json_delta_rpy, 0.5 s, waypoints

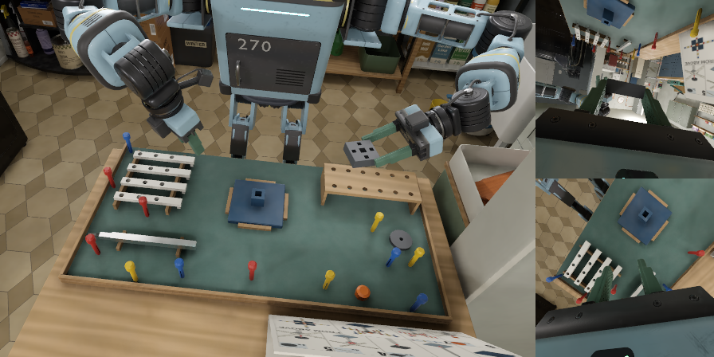R 513 -142 1098, -24 21 -95, 65 76 1, 42. L 486 243 1105, 28 -87 -40, 95 30 1, 57. Base. Camera 1061 30 1630, -66 -1 -75, -8 99 7

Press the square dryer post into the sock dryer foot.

{"right": {"position": {"x": 63.5, "y": -59.5, "z": -99.3}, "rotation": {"roll": 8.4, "pitch": 9.6, "yaw": -28.2}}, "left": {"position": {"x": -0.4, "y": 0.0, "z": 0.2}, "grip": 0.40}, "base": {"forward": 0.0, "left": -0.1, "turn_left": 0.0}}
